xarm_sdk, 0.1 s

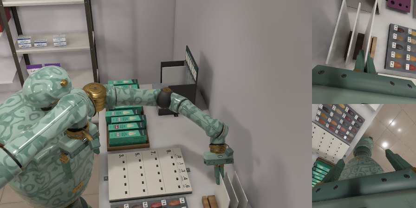R 334 -100 407, 0 0 -100, 0 -100 0, 110. L 646 307 116, 36 -44 -82, -77 -64 0, 4. Base. Camera 890 -559 1140, -43 68 -60, 84 54 1
right.set_servo_cartesian([333.8, -99.7, 406.6, 180.0, 0.2, 0.0])
right.set_gripper_position(850)
left.set_servo_cartesian([645.8, 306.8, 116.2, 179.8, -34.8, -49.9])
left.set_gripper_position(29)
base.move(0.0, 0.0, 0.0)

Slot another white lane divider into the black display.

right.set_servo_cartesian([333.2, -99.9, 406.8, 180.0, 0.2, 0.0])
left.set_servo_cartesian([640.4, 312.4, 159.6, 179.9, -34.9, -50.0])
left.set_gripper_position(0)
base.move(0.0, 0.1, 0.0)
